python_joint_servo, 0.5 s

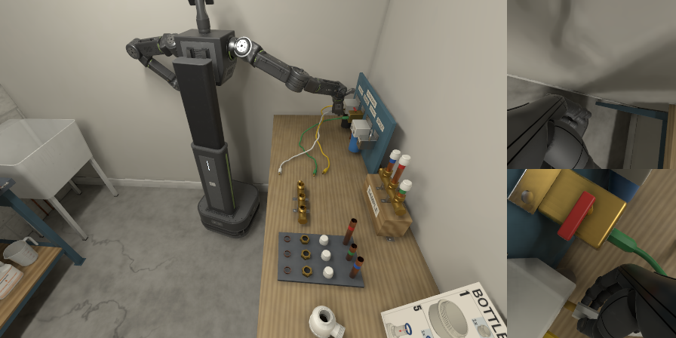R joints -35 66 24 62 89 -49 129, 324 -716 1001, 86 0 -52, -51 -18 -84, 12, tips 12 26 104, 20 50 104, 5 50 106, -9 36 47, -18 35 43. L joints -51 89 -27 139 162 10 -1, 163 166 1020, -7 -96 -28, -46 -22 86, 81, tips 13 10 103, 18 -89 104, 3 -90 105, -11 -90 102, -24 -88 86. Torso joints 928. Base. Camera -1110 -740 1723, 68 31 -66, 37 -93 -5
right.servo_j([-0.603, 1.146, 0.427, 1.076, 1.553, -0.856, 2.246])
right.gripper.move(0.012)
right.move_thumb(0.012, 0.026, 0.104)
right.move_index(0.020, 0.050, 0.104)
right.move_middle(0.005, 0.050, 0.106)
right.move_ring(-0.009, 0.036, 0.047)
right.move_little(-0.018, 0.035, 0.043)
left.servo_j([-0.897, 1.552, -0.464, 2.419, 2.832, 0.178, -0.011])
left.gripper.move(0.081)
left.move_thumb(0.013, 0.010, 0.103)
left.move_index(0.018, -0.089, 0.104)
left.move_middle(0.003, -0.090, 0.105)
left.move_ring(-0.011, -0.090, 0.102)
left.move_little(-0.024, -0.088, 0.086)
torso.move(0.928)
base.move(0.000, 0.000, 0.000)

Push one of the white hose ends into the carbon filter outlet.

right.servo_j([-0.521, 1.176, 0.352, 1.030, 1.556, -0.892, 2.381])
right.gripper.move(0.000)
right.move_thumb(0.017, 0.055, 0.090)
right.move_index(0.018, 0.040, 0.100)
right.move_middle(0.003, 0.028, 0.092)
left.servo_j([-0.888, 1.548, -0.470, 2.421, 2.865, 0.181, -0.043])
